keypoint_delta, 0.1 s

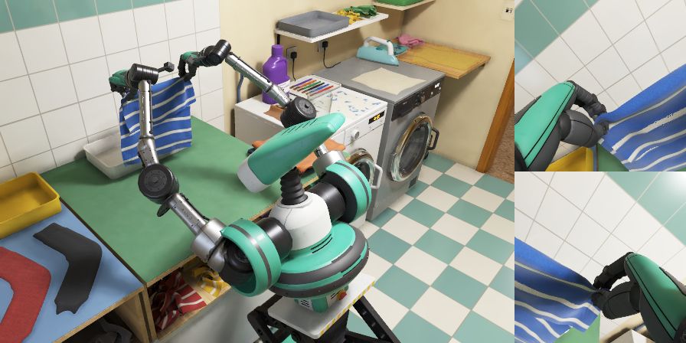R -260 575 1477, -33 91 26, -64 -42 65, 0, tips 16 40 123, 23 54 124, 6 53 124, -10 43 56, -22 42 51. L -427 573 1309, -26 90 34, 63 42 -65, 0, tips 15 -41 123, 22 -54 124, 7 -54 124, -10 -43 56, -22 -41 51. Base. Camera 1791, 0 55 83, 100 0 0

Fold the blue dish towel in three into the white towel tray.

R495495503499499501499499501t502515494i499492497m499493497r500499500l501500501 L495495502499499503499499503t501485494i500507498m499507497r499500500l500500500 B500500500
